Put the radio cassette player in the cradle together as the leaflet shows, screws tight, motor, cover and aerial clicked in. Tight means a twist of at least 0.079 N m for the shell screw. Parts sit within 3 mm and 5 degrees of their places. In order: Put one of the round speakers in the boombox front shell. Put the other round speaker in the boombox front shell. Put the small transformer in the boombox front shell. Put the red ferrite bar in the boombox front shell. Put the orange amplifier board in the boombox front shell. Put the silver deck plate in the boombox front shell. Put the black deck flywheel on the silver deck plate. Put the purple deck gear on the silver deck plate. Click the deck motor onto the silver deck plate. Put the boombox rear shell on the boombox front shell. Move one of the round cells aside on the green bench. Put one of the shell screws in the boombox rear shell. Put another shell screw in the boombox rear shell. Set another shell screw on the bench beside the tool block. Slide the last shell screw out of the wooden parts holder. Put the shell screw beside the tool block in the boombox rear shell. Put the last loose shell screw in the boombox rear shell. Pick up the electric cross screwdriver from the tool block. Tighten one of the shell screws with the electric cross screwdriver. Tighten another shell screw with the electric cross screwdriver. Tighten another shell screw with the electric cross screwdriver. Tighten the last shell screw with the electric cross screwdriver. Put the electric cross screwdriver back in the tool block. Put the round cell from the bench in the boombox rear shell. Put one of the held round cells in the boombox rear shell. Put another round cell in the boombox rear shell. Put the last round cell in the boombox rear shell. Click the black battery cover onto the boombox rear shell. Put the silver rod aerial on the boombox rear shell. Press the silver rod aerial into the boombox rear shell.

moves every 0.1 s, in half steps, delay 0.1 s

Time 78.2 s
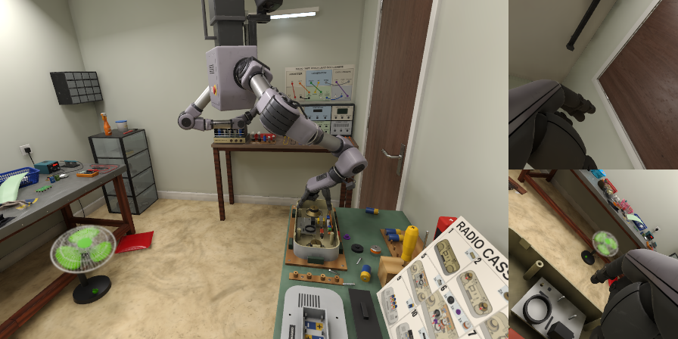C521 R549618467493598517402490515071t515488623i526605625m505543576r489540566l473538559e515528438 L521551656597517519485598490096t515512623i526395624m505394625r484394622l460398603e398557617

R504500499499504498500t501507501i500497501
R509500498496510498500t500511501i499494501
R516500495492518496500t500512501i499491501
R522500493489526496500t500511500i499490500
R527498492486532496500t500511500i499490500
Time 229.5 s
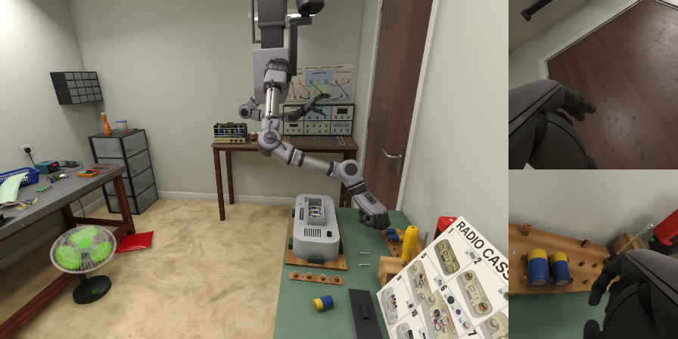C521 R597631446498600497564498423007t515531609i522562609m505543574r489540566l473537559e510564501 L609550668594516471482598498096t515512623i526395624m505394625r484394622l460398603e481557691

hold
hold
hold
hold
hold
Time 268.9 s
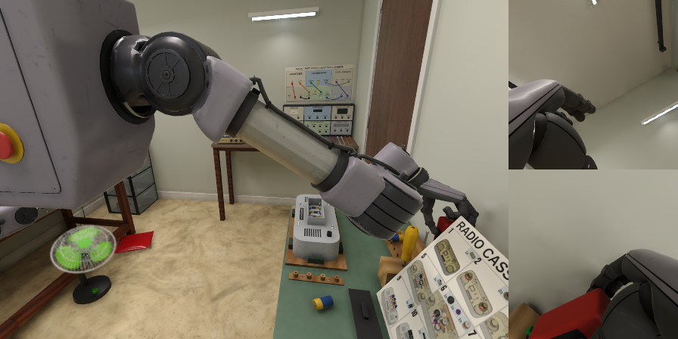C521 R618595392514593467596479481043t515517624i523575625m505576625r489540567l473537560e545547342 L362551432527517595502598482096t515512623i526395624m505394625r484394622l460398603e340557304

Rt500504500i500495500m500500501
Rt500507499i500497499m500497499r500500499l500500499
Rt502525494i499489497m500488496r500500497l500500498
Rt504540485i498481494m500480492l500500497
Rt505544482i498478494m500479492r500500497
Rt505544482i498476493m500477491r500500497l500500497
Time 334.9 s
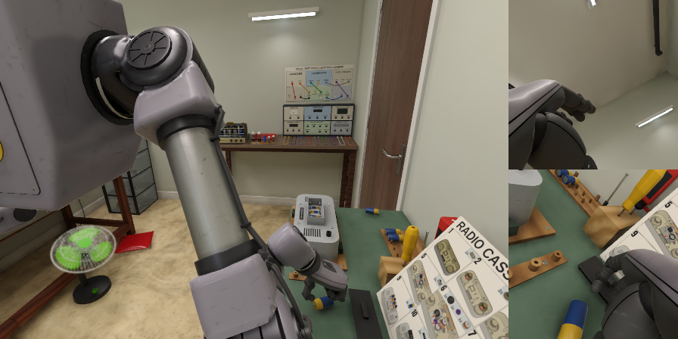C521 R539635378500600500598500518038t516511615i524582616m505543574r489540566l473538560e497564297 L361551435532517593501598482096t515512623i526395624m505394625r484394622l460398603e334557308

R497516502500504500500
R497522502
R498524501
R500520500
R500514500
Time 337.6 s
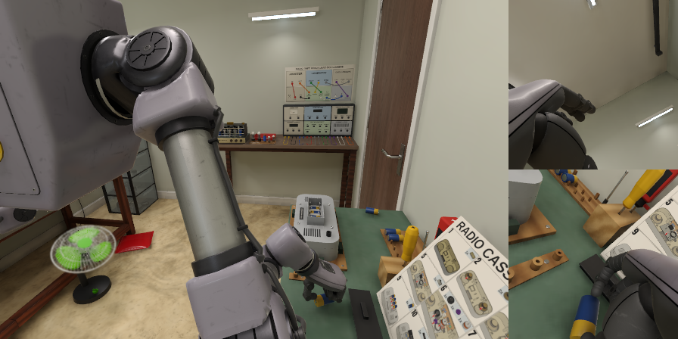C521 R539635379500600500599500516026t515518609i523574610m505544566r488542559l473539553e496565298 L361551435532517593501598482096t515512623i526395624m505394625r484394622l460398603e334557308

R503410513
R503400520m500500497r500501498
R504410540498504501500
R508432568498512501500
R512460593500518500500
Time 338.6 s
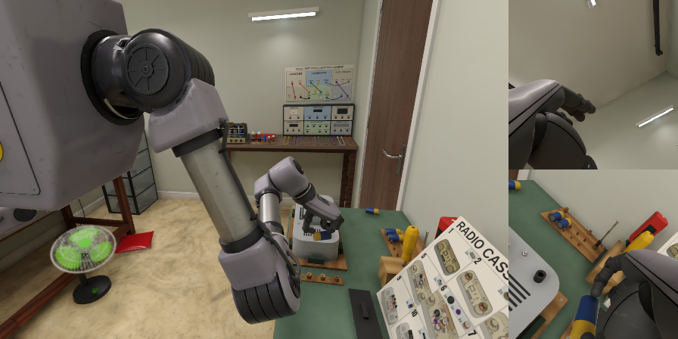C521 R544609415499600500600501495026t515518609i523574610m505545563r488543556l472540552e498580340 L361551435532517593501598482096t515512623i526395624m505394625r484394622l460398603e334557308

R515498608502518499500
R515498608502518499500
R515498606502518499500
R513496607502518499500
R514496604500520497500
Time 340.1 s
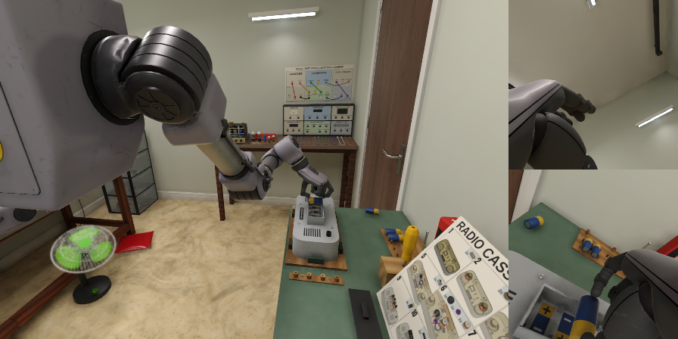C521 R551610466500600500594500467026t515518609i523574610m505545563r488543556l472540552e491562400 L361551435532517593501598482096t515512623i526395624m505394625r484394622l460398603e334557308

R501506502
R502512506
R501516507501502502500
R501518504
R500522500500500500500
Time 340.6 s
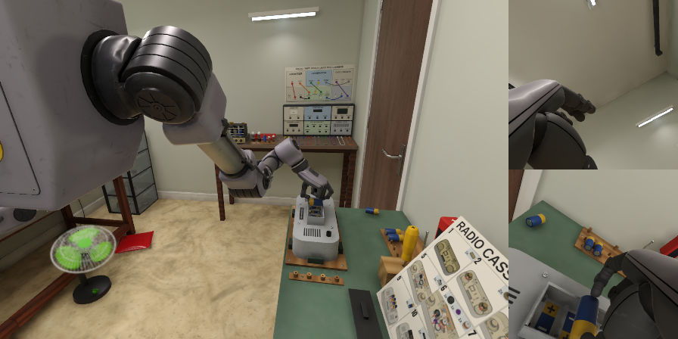C521 R551613467499600500594501466026t515518609i523574610m505545563r488543556l472540552e492561401 L361551435532517593501598482096t515512623i526395624m505394625r484394622l460398603e334557308

R500522500
R500520500
R500514500
R500508500
hold
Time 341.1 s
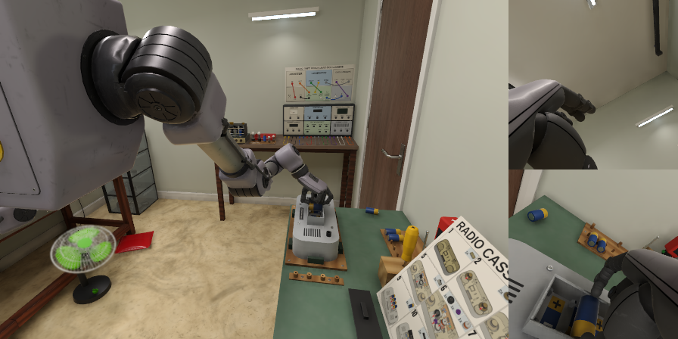C521 R551618467500600500594500467026t515518609i523574610m505545563r488543556l472540552e491560402 L361551435532517593501598482096t515512623i526395624m505394625r484394622l460398603e334557308

hold
Rt501504499i500496499
R500502500t501500500i500499500
Rt500499500i500501500
Rt500499500
Rt500498500i500502500
Ri500503500
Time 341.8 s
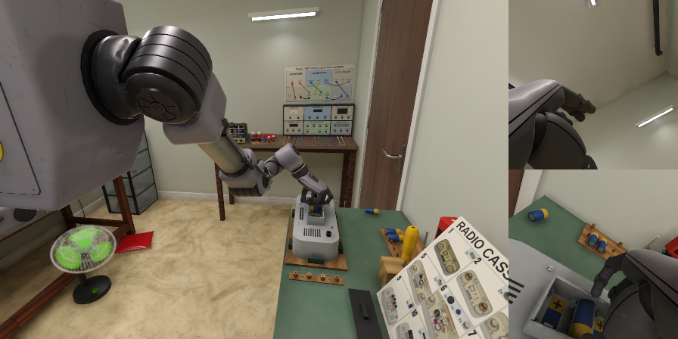C521 R551618467500600500594500467027t515517609i523574609m505545563r488543556l472540552e491560402 L361551435532517593501598482096t515512623i526395624m505394625r484394622l460398603e334557308

Rt500495501i501505501
hold
R499498498t500495502i501505502
R496488495t500493506i500505506m500499504r500499504l500499503
R496474488500496500500t500492507m500498507r500499505l500499504
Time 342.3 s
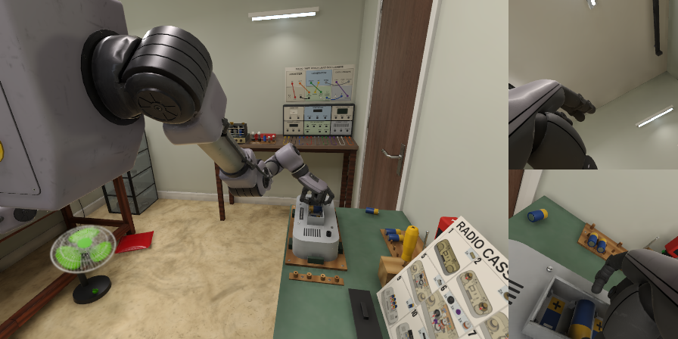C521 R551617467500600500594501467037t515511612i524581613m505544564r488543557l472539552e491561402 L361551435532517593501598482096t515512623i526395624m505394625r484394622l460398603e334557308

R498458466500488500500t500497504m500498507r500499505l500499505
R507450438500482500500t500502501m500500506r500499505l500499504
R536462423500476500500i500499500m500501505r500499504l500499503
R566484422500474500500r500499503l500499502
R587500426499472498500r500499502
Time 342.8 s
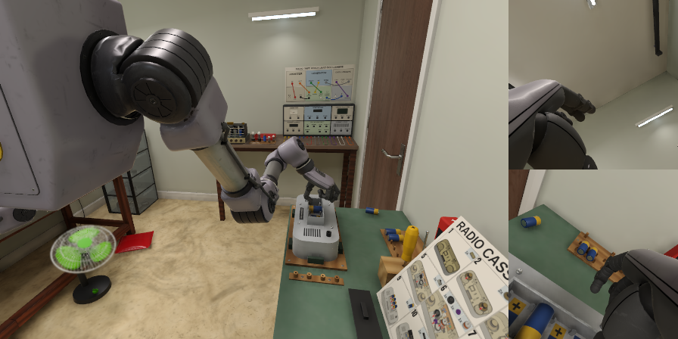C521 R557607452500600501599500483038t515510616i524582616m505543574r489541565l473538559e498571382 L361551435532517593501598482096t515512623i526395624m505394625r484394622l460398603e334557308

R591514431497474500500
R588530440500476500500
R590544446500474500500
R588552453500474500500
R583556460500478500500
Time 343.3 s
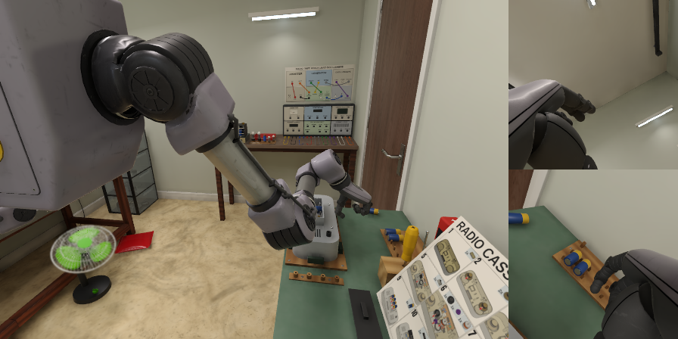C521 R581616436500600499600500508038t515510616i524582616m505543574r489540566l473537559e516570363 L361551435532517593501598482096t515512623i526395624m505394625r484394622l460398603e334557308

R569550468502482499500
R554540475502484499500
R538528483502490499500
R523518490502494499500
R511510494
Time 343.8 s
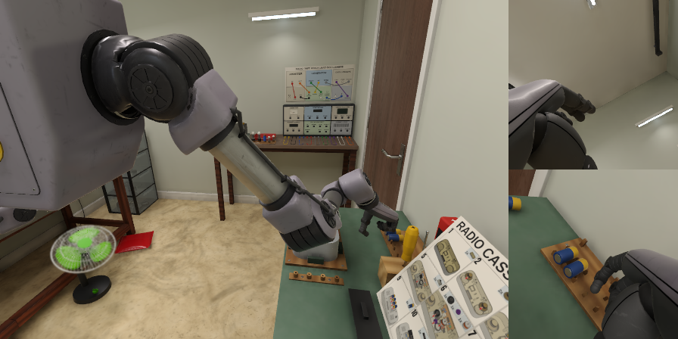C521 R594625430500600500598500520038t515510616i524582616m505543574r489540566l473537559e521567359 L361551435532517593501598482096t515512623i526395624m505394625r484394622l460398603e334557308

R503504498
hold
hold
hold
hold
B504502497
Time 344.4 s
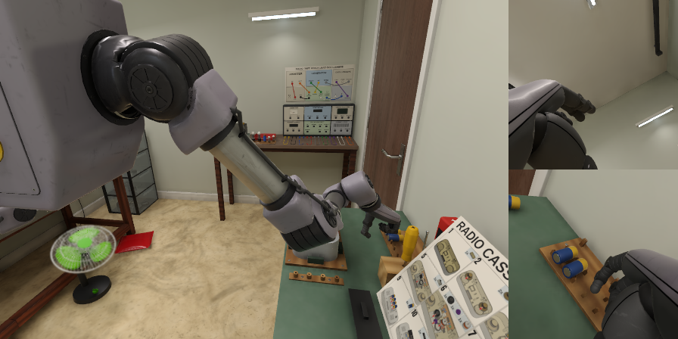C521 R594626430500600500598500520038t515510616i524582616m505543574r489540566l473537559e521566359 L361551435532517593501598482096t515512623i526395624m505394625r484394622l460398603e334557308

B511505493
B520508487
B528511481
B536514476
B543516471
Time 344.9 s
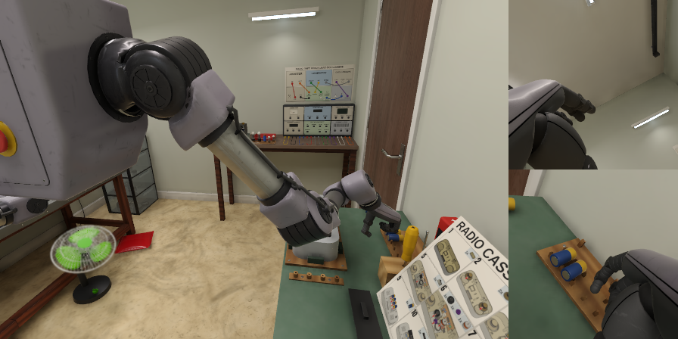C521 R597626431500600500599500515038t515510616i524582616m505543574r489540566l473537559e519567365 L364551450537517591500598482096t515512623i526395624m505394625r484394622l460398603e330557325

B549518467
B554520464
B558522461
B562524458
B566525456
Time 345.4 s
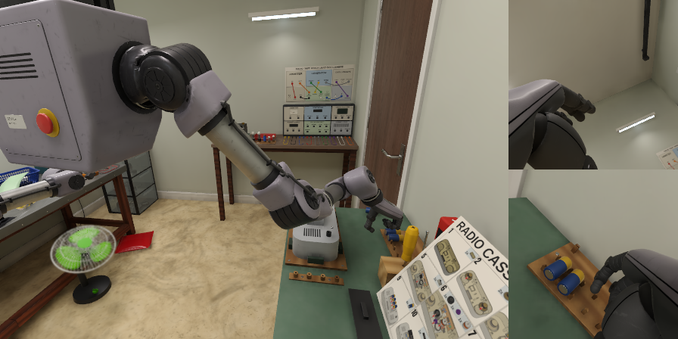C521 R601626436500600500600500503038t515510616i524582616m505543574r489540566l473537559e517566377 L373551482547517586498598482096t515512623i526395624m505394625r484394622l460398603e324557357

B568525455
B567524455
B566524455
B565524456
B563524458
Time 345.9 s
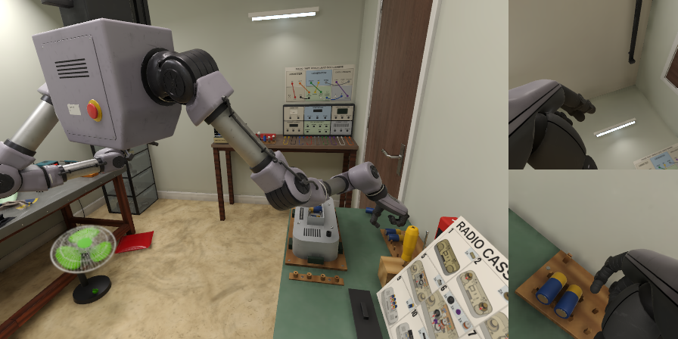C521 R609626441500600500599500486038t515510616i524582616m505543574r489540566l473537559e516566397 L391551524561517577495598483096t515512623i526395624m505394625r484394622l460398603e323557409

B559522461
B554520463
B550519466
B543517471
B536514476
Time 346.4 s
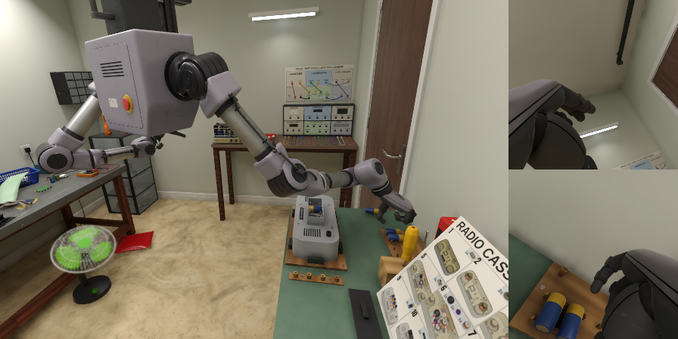C521 R617626445500600500596500472038t515510616i524582616m505543574r489540566l473537559e519566417 L413550560572516567493598484096t515512623i526395624m505394625r484394622l460398603e329557460

B528511481
B520508487
B512505491
hold
hold
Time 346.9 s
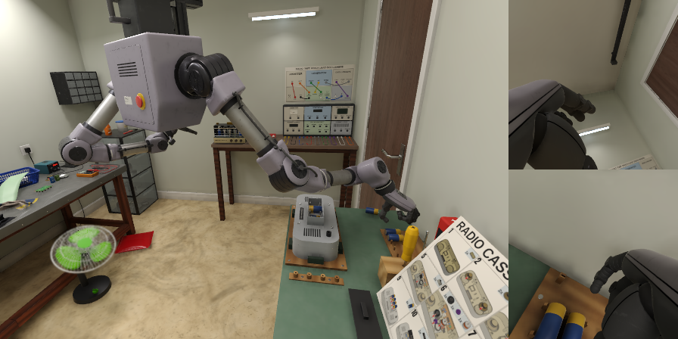C521 R619626446500600500595500467038t515510616i524582616m505543574r489540566l473537559e520567422 L421550570575516564492598484096t515512623i526395624m505394625r484394622l460398603e333557474

hold
hold
hold
hold
R500502500
R502508506
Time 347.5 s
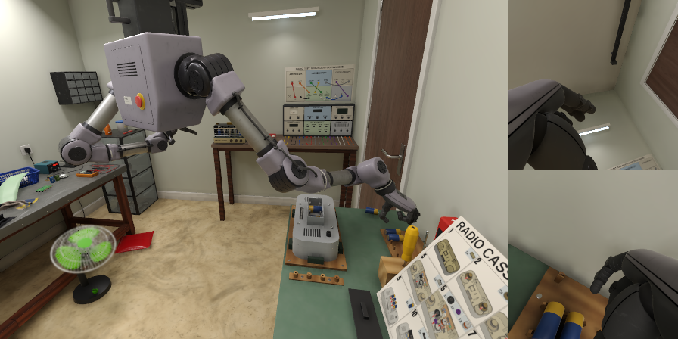C521 R619626445500600500595500467038t515510616i524582616m505543574r489540566l473537559e520567422 L421551569575517564492598484096t515512623i526395624m505394625r484394622l460398603e333557474

R503518513
R503528520500498500500
R503532523
R503526520
R503516513
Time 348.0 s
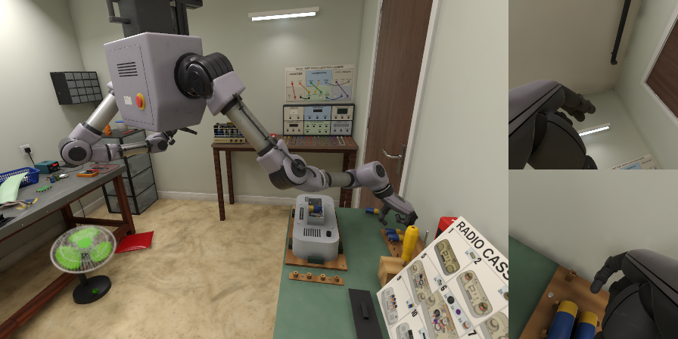C521 R619631449500600500595500468038t515510616i524582616m505543574r489540566l473537559e520567429 L421551569575517564492598484096t515512623i526395624m505394625r484394622l460398603e333557474

hold
hold
R500500500
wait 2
R498508501
R500516503
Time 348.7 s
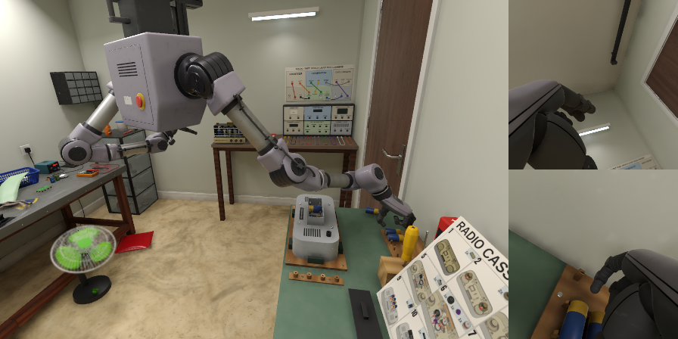C521 R620633451500600500595500468038t515510616i524582616m505543574r489540566l473537559e520567432 L421551569575517564492598484096t515512623i526395624m505394625r484394622l460398603e333557474

R500522503
R498524501
R498520501
R498516501
hold
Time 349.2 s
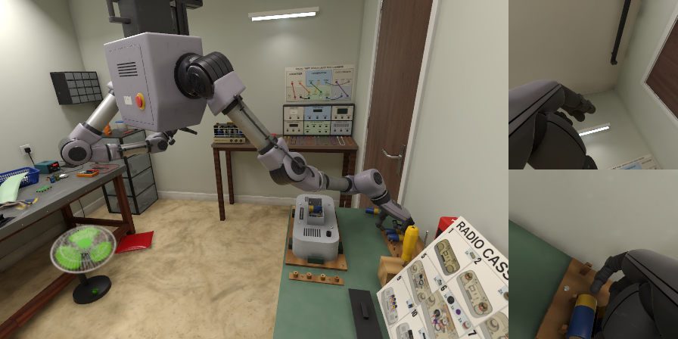C521 R619639452500600500595500468038t515510616i524582616m505543574r489540566l473537559e521567436 L421551569575517564492598484096t515512623i526395624m505394625r484394622l460398603e333557474

hold
hold
Rt501504495i500496495
Rt501507493i500493494
Rt500509494i500495495
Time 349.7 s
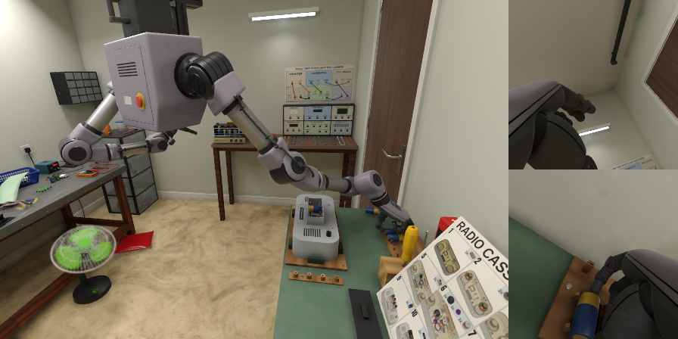C521 R619639452500600500595500468034t516513613i524579613m505543574r489540566l473537559e521567436 L421551569575517564492598484096t515512623i526395624m505394625r484394622l460398603e333557474

Rt500504497i500496498
Rt500499501i500501500
Rt501501501i500497500m500500499r500500499l500500499
Rt501504500i500495499m500500497r500500497l500500497
Rt500505500
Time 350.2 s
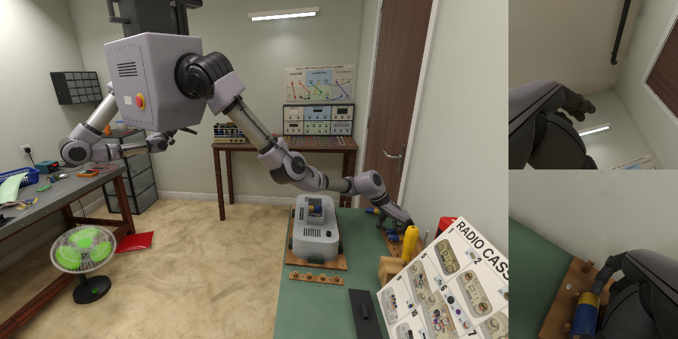C521 R619639452500600500595500468028t516517610i524576610m505544573r489540565l473537558e521567436 L421551569575517564492598484096t515512623i526395624m505394625r484394622l460398603e333557474

Rt500506498i500494498m500500497r500500497l500500497
Rm500500497r500500497
Rm500500497r500500497l500500498
Rm500500497r500500497l500501498
Rm500500497r500501497l500501498
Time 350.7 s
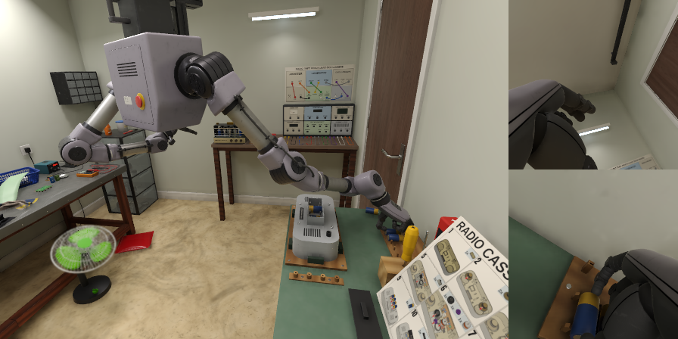C521 R619639452500600500595500468027t515517609i523575610m505544568r489540560l473537554e521567436 L421551569575517564492598484096t515512623i526395624m505394625r484394622l460398603e333557474

R500494500
R500484500m500500497r500501498l500501498
R500474500
R494468502
R484454505m500501498r500501499l500501499
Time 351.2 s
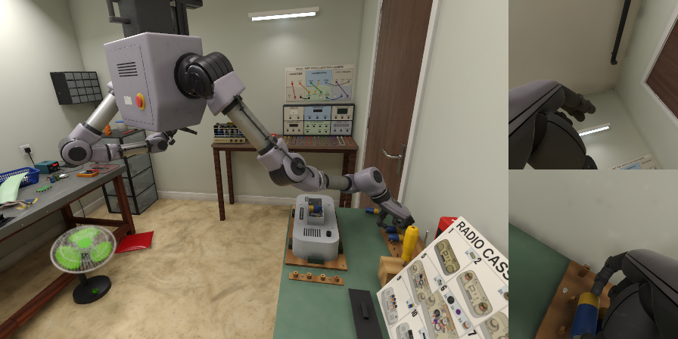C521 R619636452500600500595500468027t515517609i523575610m505544564r488541557l473539551e520567434 L421551569575517564492598484096t515512623i526395624m505394625r484394622l460398603e333557474

R471436508
R463422511
R456414515
R444414519
R429428523
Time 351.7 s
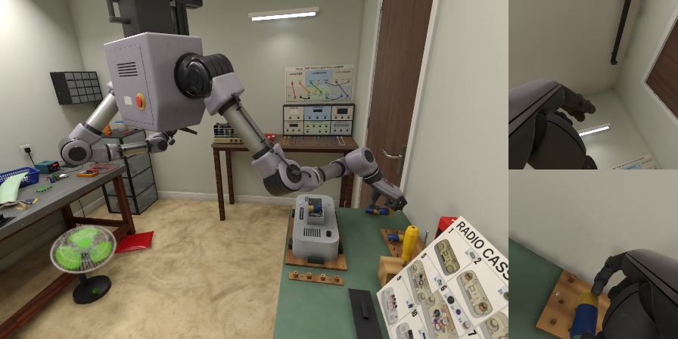C521 R608615455501600500595499468028t515517609i523575610m505545562r488542556l472540551e515569419 L421551569575516564492598484096t515512623i526395624m505394625r484394622l460398603e333557474

R416450529500502503500
R404472533
R399490534
R396498534
R399502534
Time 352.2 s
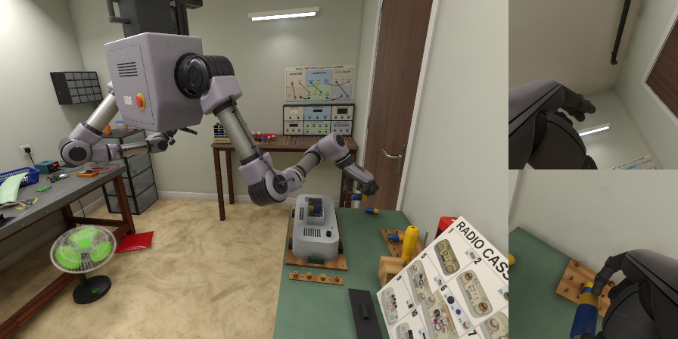C521 R586607463501600500595499467028t515517609i523575610m505545562r488542556l472540551e505574416 L421551569575517564492598484096t515512623i526395624m505394625r484394622l460398603e333557474

R398502535
R396502536
R402500534
R416502529
R432504523
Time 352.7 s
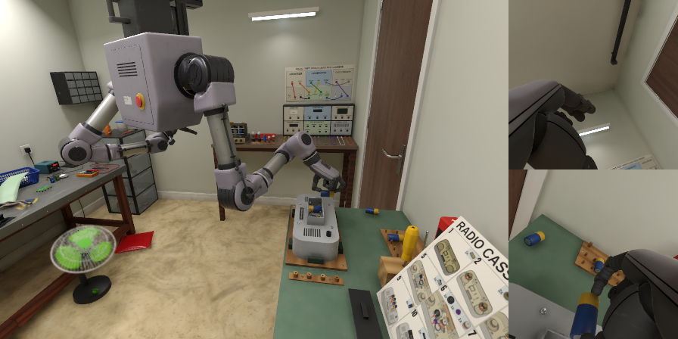C521 R560607472500600500595500467028t515517609i523575610m505545562r488542556l472540551e481583426 L421551569575517564492598484096t515512623i526395624m505394625r484394622l460398603e333557474

R451510516
R478516507
R496514501
R500508500
hold
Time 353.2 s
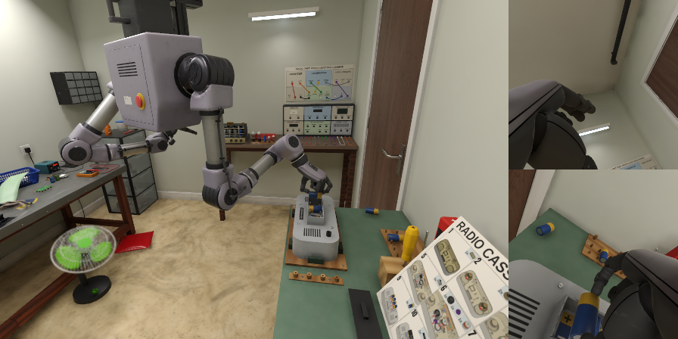C521 R552610475500600500595500467028t515517609i523575610m505545562r488542556l472540551e468585432 L421551569575517564492598484096t515512623i526395624m505394625r484394622l460398603e333557474

hold
hold
R501506502500502497500
R502514503500504497500t502505499r500501500
R501520502
R502518499
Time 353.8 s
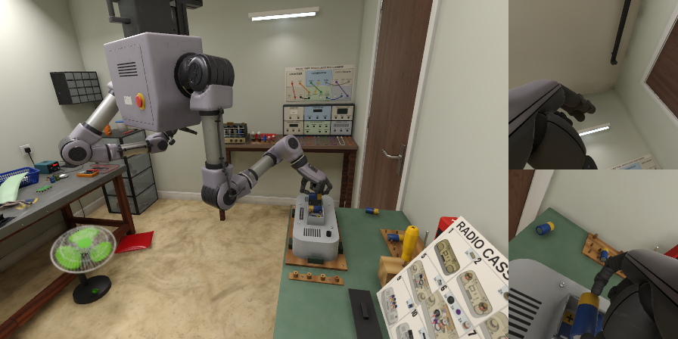C521 R552612475501600500594499466028t516517609i523575610m505545562r488543556l472540551e467585433 L421551569575517564492598484096t515512623i526395624m505394625r484394622l460398603e333557474

R499518498
R500518500
R500518500
R500514500
R500508500
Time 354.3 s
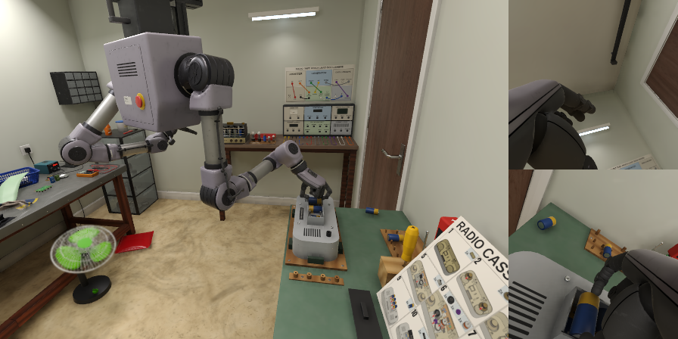C521 R552617475501600500594499466028t516517609i523575610m505545562r488543556l472540551e467585432 L421551569575517564492598484096t515512623i526395624m505394625r484394622l460398603e333557474

hold
R500502500
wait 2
Rt501503500i500497499
R500500500t500500501i500499500
Rt500499500i500501500
hold
Rt500499500i500501500
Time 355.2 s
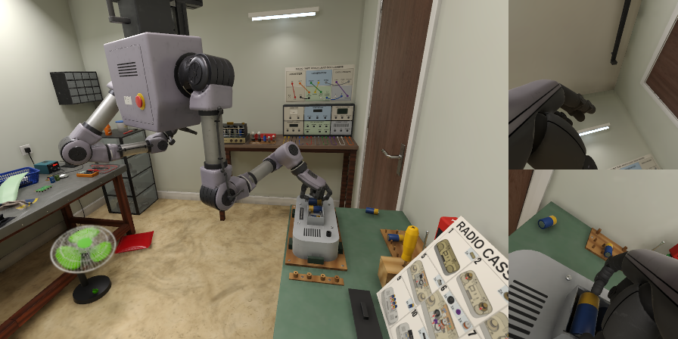C521 R552618475501600500594499466029t516517609i524576610m505545562r488543556l472540551e466585432 L421551569575517564492598484096t515512623i526395624m505394625r484394622l460398603e333557474

Rt500498500i500502500
Rt500495502i500504503
Ri500504503
R500500500t500496502i500504503
R503490500t500496505i501508507m500499503r500499502l500499502
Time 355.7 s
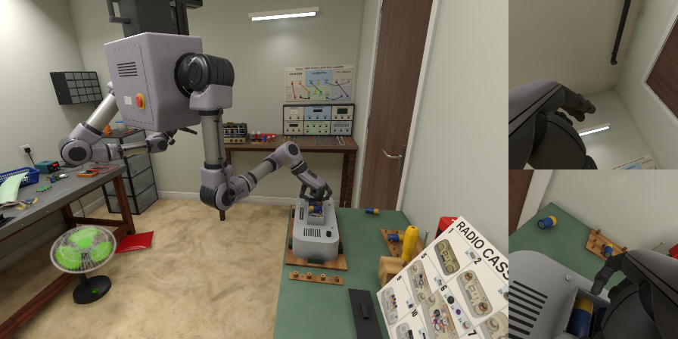C521 R552617475501600500594499466034t516512610i524578611m505545562r488543556l472540551e466585432 L421551569575517564492598484096t515512623i526395624m505394625r484394622l460398603e333557474

R512480503t500498504i501509508m500499507r500498506l500499504
R541480510506504498500t499499503i500503503m500498507r500497507l500499504
R571486518513508494500i500498499m500500506r500498506l500499505
R590494520519510492500t500501501i500497498m500500505r500499504l500499504
R603498523525512493500m500501504l500499504
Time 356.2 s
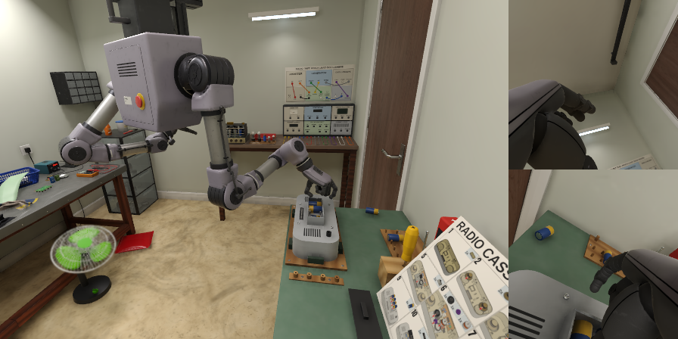C521 R563614478504600506593499462039t515510615i524584617m505543571r489540564l473538557e479584432 L421551569575517564492598484096t515512623i526395624m505394625r484394622l460398603e333557474

R607500525527514492500
R607498525527514492500
R605500526525514490500
R607502525527516489500
R602504526528516490500
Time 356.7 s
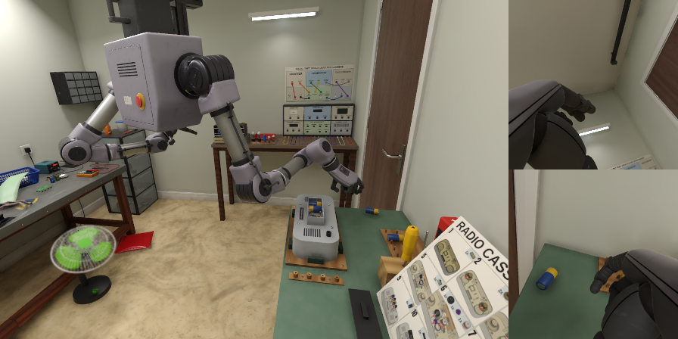C521 R591614485513595528587502451038t516511615i524583617m505544574r489540565l473537559e500579434 L421551569575517564492598484096t515512623i526395624m505394625r484394622l460398603e333557474

R593512521528514490500
R579538519519510492500r500500501
R561564516509506495500
R534574514
R513568507
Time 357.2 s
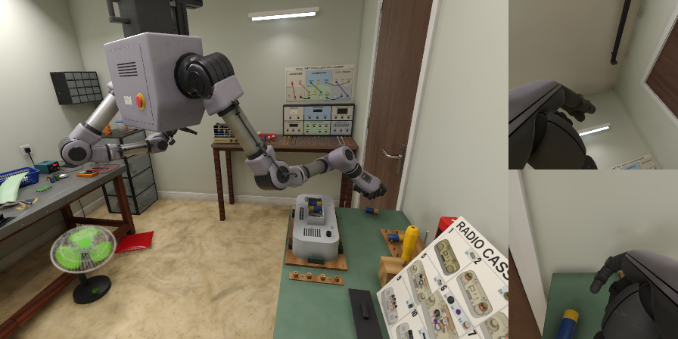C521 R612621490521589541583507444038t516511615i524583617m505544574r489540566l473537559e510574442 L421551569575517564492598484096t515512623i526395624m505394625r484394622l460398603e333557474

R503554500
R498532501
R498514501
hold
R500502500
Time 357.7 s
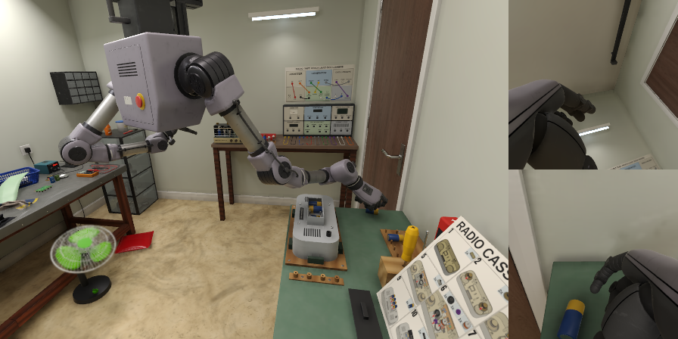C521 R614632491521588541582506444038t516511615i524583617m505544574r489540566l473537559e511573447 L421551569575517564492598484096t515512623i526395624m505394625r484394622l460398603e333557474

hold
hold
hold
R509510505
R517522512
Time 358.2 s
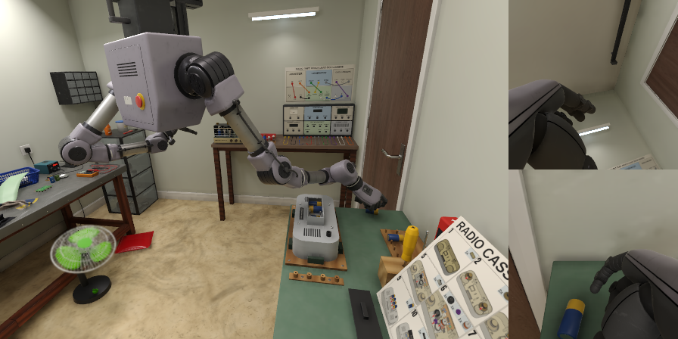C521 R614633491522588541582506444038t516511615i524583617m505544574r489540566l473537559e512572448 L421551569575517564492598484096t515512623i526395624m505394625r484394622l460398603e333557474

R522532515
R521538514502502499500
R512534508
R504524505500500500500
R500512500
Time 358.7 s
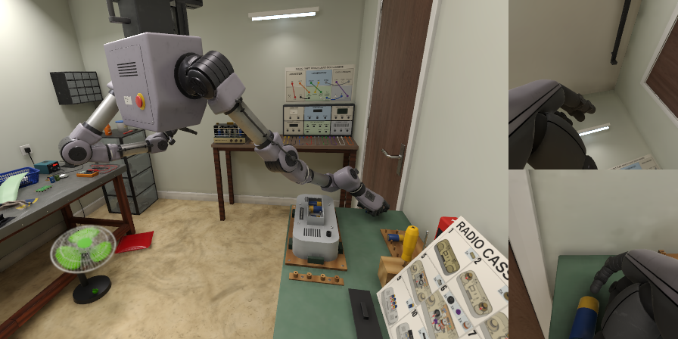C521 R618642494522588542582506443038t516511615i524583617m505544574r489540566l473537559e518566458 L421551569575517564492598484096t515512623i526395624m505394625r484394622l460398603e333557474

R500504500
hold
Rt500501498i500498498
Rt500505493i500495493
Rt500508494i500492494
Rt500504496i500496496
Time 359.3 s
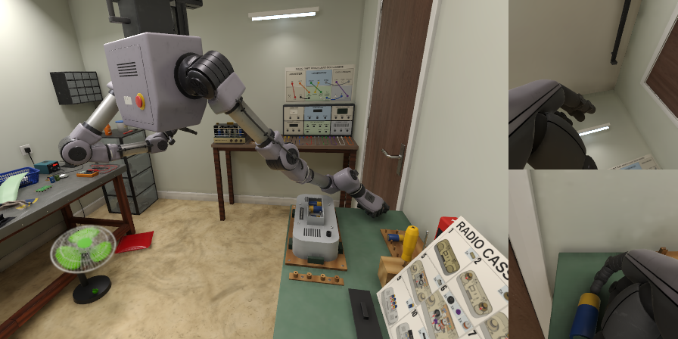C521 R618642494522588542582506443034t516513613i524580613m505544574r489540566l473537559e519565459 L421551569575517564492598484096t515512623i526395624m505394625r484394622l460398603e333557474

Rt500504499i500496499
Rt500500501i500499500r500500499
Rt500503500i500497499m500500497r500500497l500500498
Rt501505500i500495499
Rm500500497r500500497l500500497
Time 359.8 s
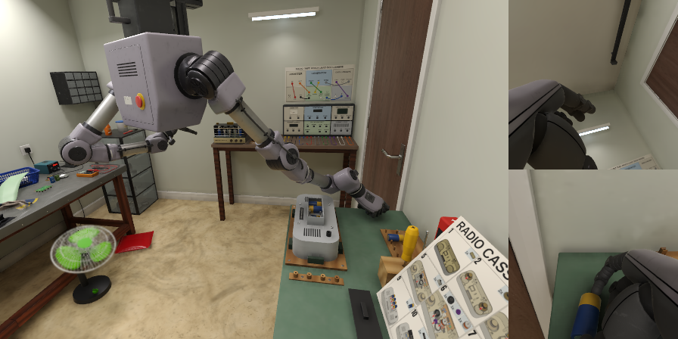C521 R618642494522588542582506443028t515516610i524576610m505544572r489540564l473537558e519565459 L421551569575517564492598484096t515512623i526395624m505394625r484394622l460398603e333557474

Rt501506498i500495498m500500497r500500497
Rt500506498m500500497r500500497l500500498
Rm500500497r500500497l500500498
Rm500500497r500501497l500500498
R500498500
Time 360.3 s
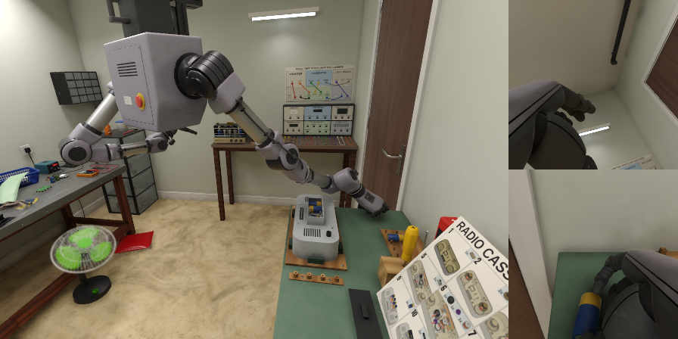C521 R618642494522588542582506443027t515518609i524576609m505544568r489540560l473537555e519565459 L421551569575517564492598484096t515512623i526395624m505394625r484394622l460398603e333557474

R502488499t501505499m500500497r500501498l500501498
R500478497
R501470494498498501500
R498464488496494501500m500501498r500501499l500501498
R499444473491488505500
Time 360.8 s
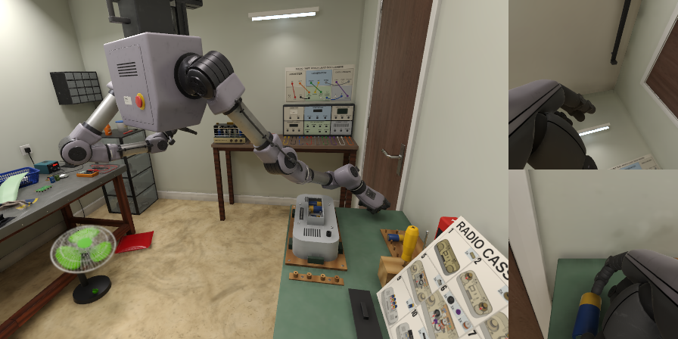C521 R618636492521589541583506445027t515518609i524576609m505544564r488541557l473539552e516569454 L421551569575517564492598484096t515512623i526395624m505394625r484394622l460398603e333557474

R496426457486482508500
R497412448482478509500
R496404444480474511500
R496404444479474512500
R494410444479472512500
